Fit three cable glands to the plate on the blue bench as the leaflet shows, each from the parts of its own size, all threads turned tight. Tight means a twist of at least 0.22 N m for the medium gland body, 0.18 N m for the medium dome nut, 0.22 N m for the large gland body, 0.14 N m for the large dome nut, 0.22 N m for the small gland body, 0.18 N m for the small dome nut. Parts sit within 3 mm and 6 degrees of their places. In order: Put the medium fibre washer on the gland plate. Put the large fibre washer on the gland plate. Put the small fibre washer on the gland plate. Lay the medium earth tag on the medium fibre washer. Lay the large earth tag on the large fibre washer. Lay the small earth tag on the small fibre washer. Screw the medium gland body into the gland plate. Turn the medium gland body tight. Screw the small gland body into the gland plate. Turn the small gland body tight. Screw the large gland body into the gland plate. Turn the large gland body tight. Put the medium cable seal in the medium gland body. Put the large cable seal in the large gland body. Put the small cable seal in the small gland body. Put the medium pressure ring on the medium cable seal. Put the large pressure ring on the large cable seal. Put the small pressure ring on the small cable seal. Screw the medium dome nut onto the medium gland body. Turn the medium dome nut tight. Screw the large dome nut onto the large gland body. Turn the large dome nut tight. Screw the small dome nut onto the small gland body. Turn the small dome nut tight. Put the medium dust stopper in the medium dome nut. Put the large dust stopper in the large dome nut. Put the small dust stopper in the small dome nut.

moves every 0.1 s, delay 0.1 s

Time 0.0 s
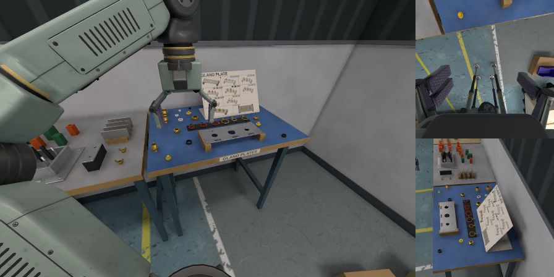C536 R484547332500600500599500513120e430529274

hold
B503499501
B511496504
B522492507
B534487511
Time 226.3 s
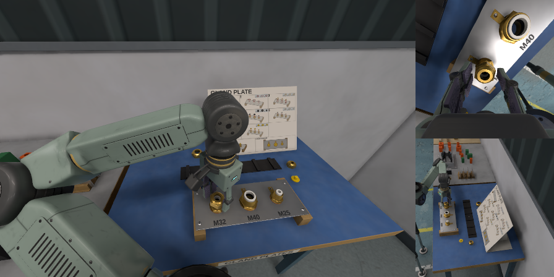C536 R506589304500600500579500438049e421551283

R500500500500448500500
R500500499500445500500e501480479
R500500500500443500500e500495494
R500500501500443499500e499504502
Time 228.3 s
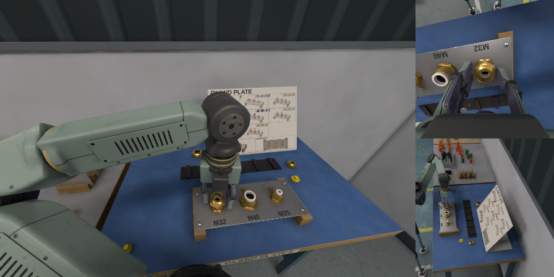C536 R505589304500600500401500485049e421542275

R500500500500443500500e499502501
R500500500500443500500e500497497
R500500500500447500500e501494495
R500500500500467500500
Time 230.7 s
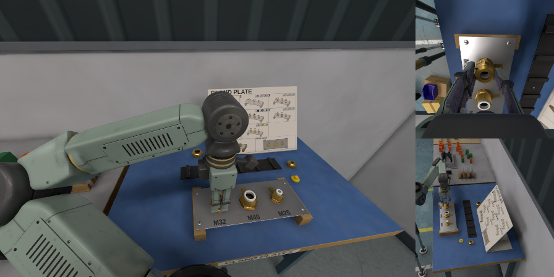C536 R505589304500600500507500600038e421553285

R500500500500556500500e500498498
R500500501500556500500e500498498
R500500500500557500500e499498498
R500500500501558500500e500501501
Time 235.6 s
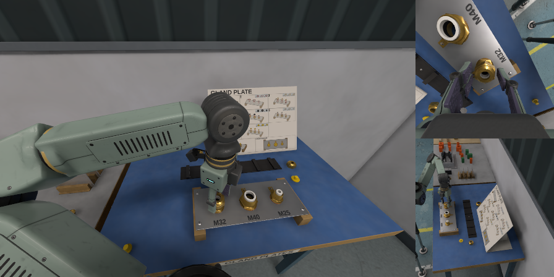C536 R505589304500600500451500413049e421542274

R500500500500512500500
R500500500500522500500
R500500500500531500500
R500500500500543500500
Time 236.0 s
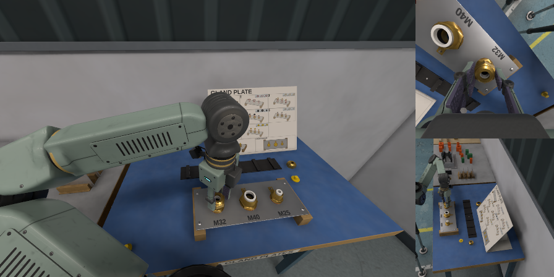C536 R505589304500600500423500436038e420547279

R500500500500552500500e501519519
R500500500500556500494e501510510
R500500500500557500500e501504504
R500500500500557500500e500501501
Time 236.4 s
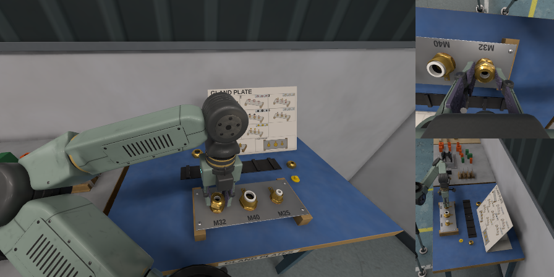C536 R505589304500600500400500501038e421553285

R500500500500556500500e500498498
R500500500500557500500e500497497
R500500500500556500500e500498498
R500500500500557500500e500501501
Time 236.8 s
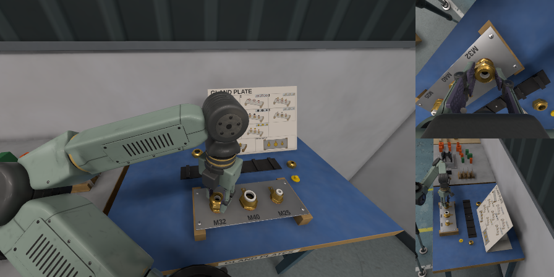C536 R505589304500600500432500573038e421552284

R500500500500557500500e500502502
R500500500500558500500e500500500
R500500500500556500500e499498498
R500500500500556500500e499497497
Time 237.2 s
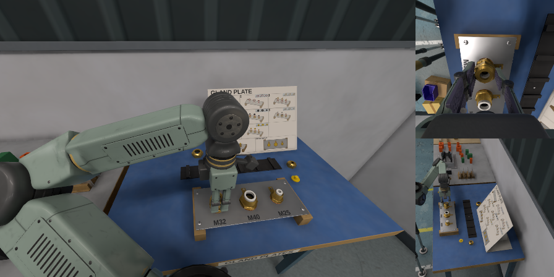C536 R505589304500600500516500599038e421553285

R500500500500557500500e500503503
R500500501500557500500e499504503
R500500501500557500500e500501501
R500500501500557500500e498498497
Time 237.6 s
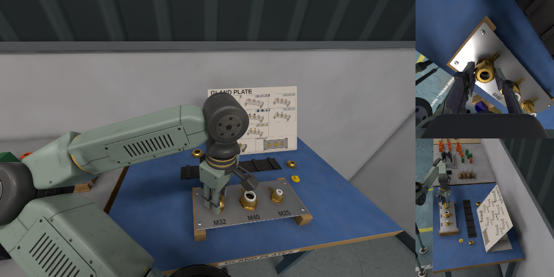C536 R505589304500600500577500564038e421553285

R500500501500556500500e498498497
R500500501500556500500e500501501
R500500501500557500500e499503502
R500500501500557500500e500502502
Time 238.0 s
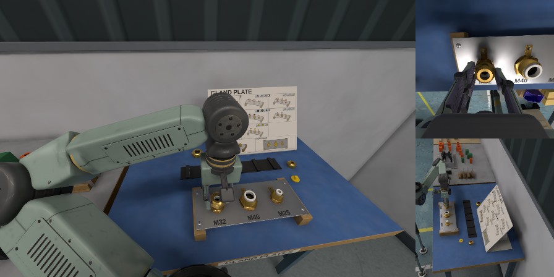C536 R505589304500600500599500489038e421554285

R500500501500557500500e499499499
R500500501500557500500e501511510
R500500501500553500500
R500500500500534500500
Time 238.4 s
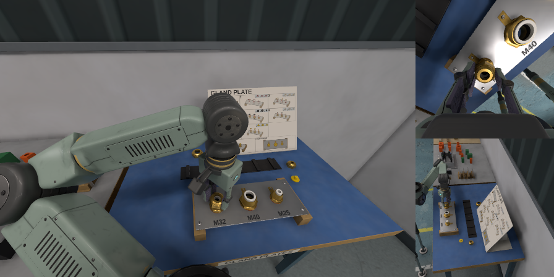C536 R505589304500600500561500421038e421558290

hold
R500500500500502499500
hold
hold
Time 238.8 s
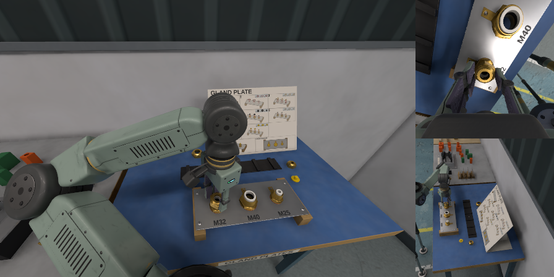C536 R505590304500600500551500414038e422561292

R500500500500494500511e499494495
R500500500500487500500
R500500500500478500500
R501500500500469500500e496478480
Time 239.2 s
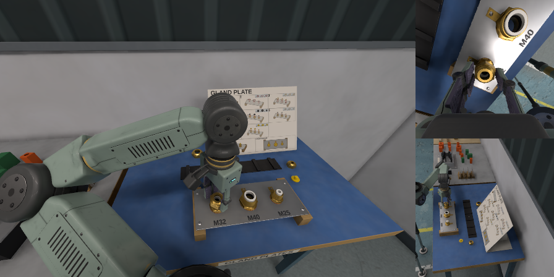C536 R505590304500600500565500424049e421558289

R500500500500458500500
R500499500500448500500e499463465
R500499500500445499500
R500500500500444499500e501480479
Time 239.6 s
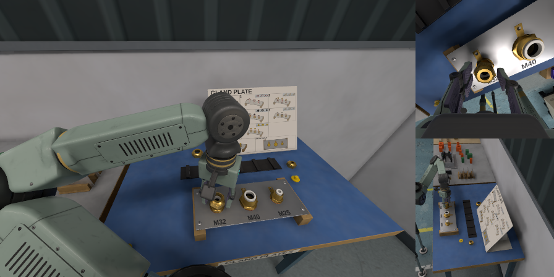C536 R505589304500600500599500483049e421543276

R500500500500443500500e500495495
R500500501500444500500e500502503
R500500500500443500500e499503502
R500500500500444500500e498503502
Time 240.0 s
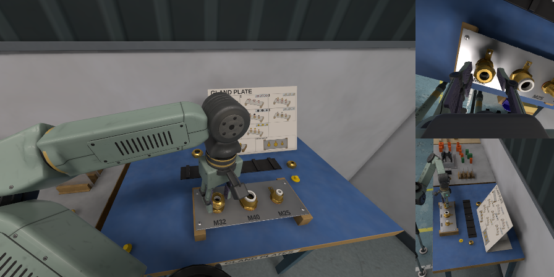C536 R505589304500600500580500560049e421543275

R500500500500443500500e499502502
R500500500500444500500e500498498
R500500500500444500500e500497496
R500500500500444500500e500499498
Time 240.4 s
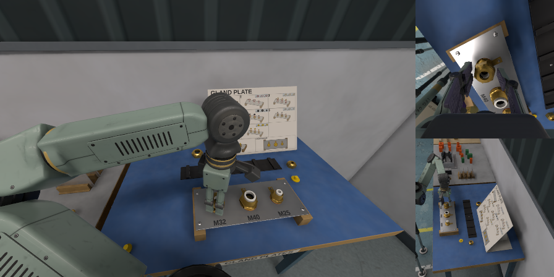C536 R505589304500600500511500599049e421542274

R500500500500444500500e499501501
R500500500500442500500e499502502
R500500500500444500500e499502502
R500500500500443500500e499503502
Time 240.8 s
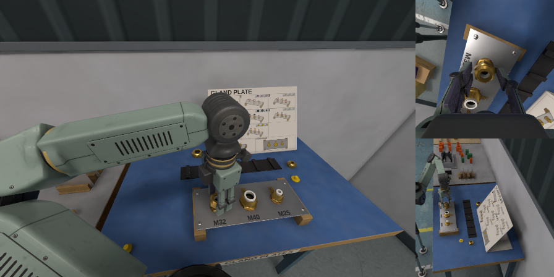C536 R505589304500600500436500577049e421543275

R500500500500443500500e500501501
R500500500500444500500e500498498
R500500500500442500500e500497497
R500500500500442500500e500499499
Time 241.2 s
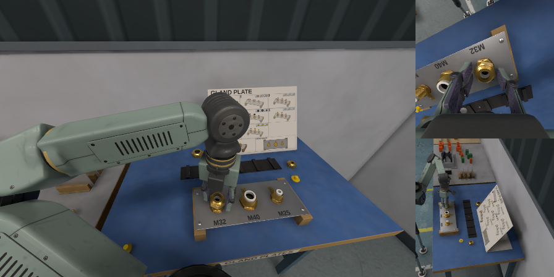C536 R505589304500600500400500505049e421542275

R500500500500444500500e500501501
R500500500500444500500e499503502
R500500500500444500500e499503502
R500500500500447500500e500496496
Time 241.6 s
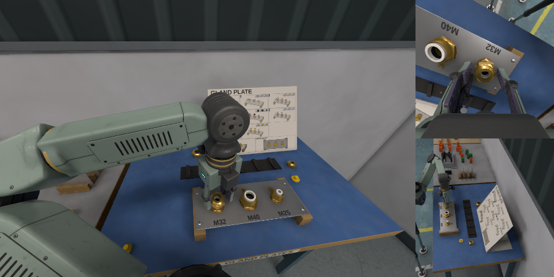C536 R505589304500600500427500431049e421543275

R500500500500465500500
hold
hold
hold
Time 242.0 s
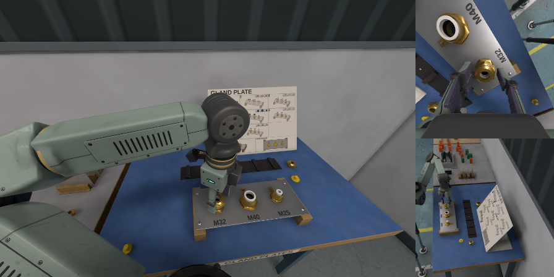C536 R505590304500600500452500412049e421541273

R500500500500506500485
R500500500500513500500
R500500500500522500500e498517516
R500500500500531500500
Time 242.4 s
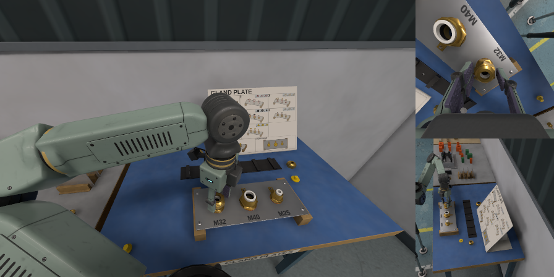C536 R505589304500600500437500422042e421544276

R500500500500541500500
R500500500500550500500e501522522
R500500500500554500500e501512512
R500500500500554500500e500503503
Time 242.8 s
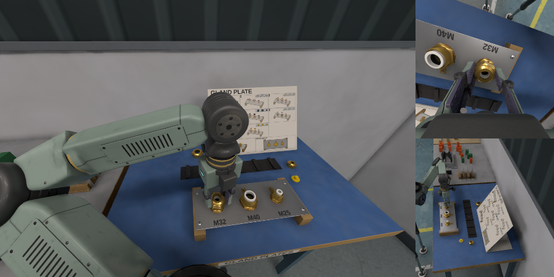C536 R505589304500600500403500477038e421553284

R500500500500556500494e500499499
R500500500500555500500e500501501
R500500500500555500500e500502502
R500500500500555500500e500500500
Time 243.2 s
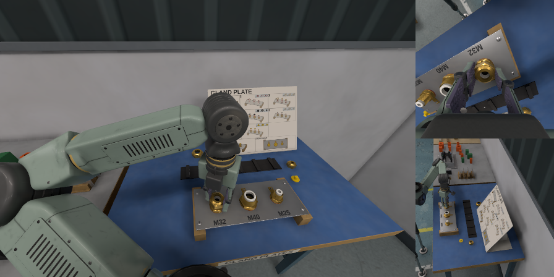C536 R505590304500600500415500553038e421553285

R500500500500556500500e500500500
R500500500500554500500e499502501
R500500500500555500500e500500500
R500500500500555500500e499497497
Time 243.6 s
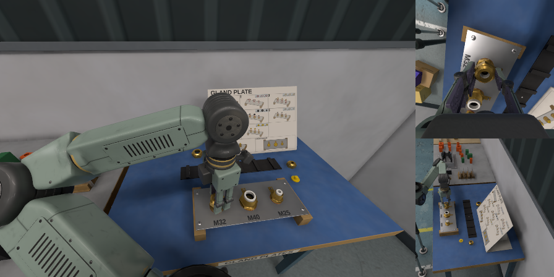C536 R505590304500600500478500598038e421553285

R500500500500555500500e498497496
R500500500500556500500e500501501
R500500501500555500500e500500500
R500500501500555500500e499498498
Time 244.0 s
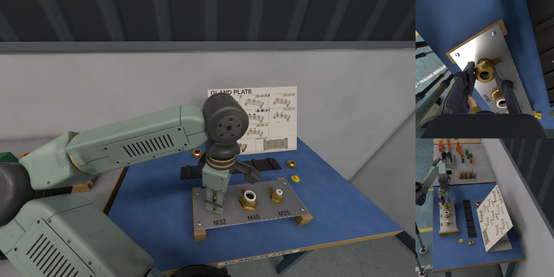C536 R505590304500600500554500584038e421553285

R500500501500554500500e499502501
R500500501500556500500e499503502
R500500501500556500500e500501501
R500500501500555500500e500501501
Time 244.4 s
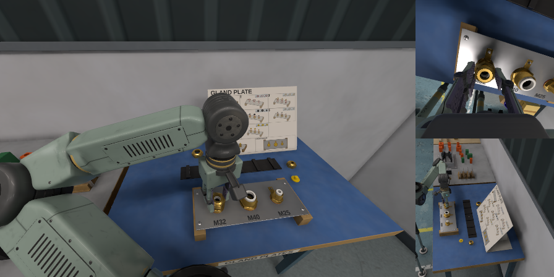C536 R505590304500600500598500521038e421553285

R500500501500555500500e500501501
R500500501500555500500e500499499
R500500501500555500500e499497497
R500500501500551500500e500508507
